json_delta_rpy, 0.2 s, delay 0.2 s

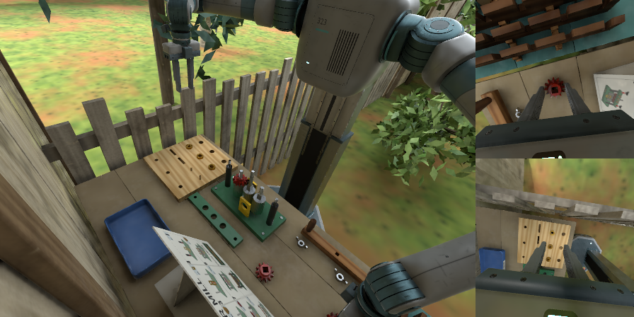R 449 -400 295, 0 0 -100, -100 -1 0, 45. L 557 470 5, 0 0 -100, 99 -11 0, 53. Base. Camera 896 358 683, -55 -52 -66, -73 67 9

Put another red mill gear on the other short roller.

{"left": {"position": {"x": 0.2, "y": -3.1, "z": 7.0}, "rotation": {"roll": 0.0, "pitch": 0.0, "yaw": 0.2}, "grip": 0.00}}
